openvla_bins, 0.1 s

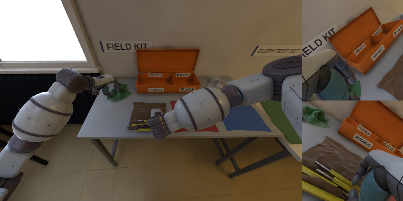R 25 147 688, 1 62 79, 8 -79 61, 2, tips 24 41 133, 27 74 135, 9 54 91. L -229 -50 675, 11 52 84, -41 80 -44, 29, tips 21 -33 153, 30 -83 155, 6 -83 155. Base. Head 0 45. Camera 1446, 0 -71 -71

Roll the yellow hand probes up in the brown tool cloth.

126 129 124 126 127 128 14 128 128 128 128 128 128 128 128 129 128 128 128 128 128 128 63 128 128 128 128 128 128 128 128 128 128 128 128 128 128
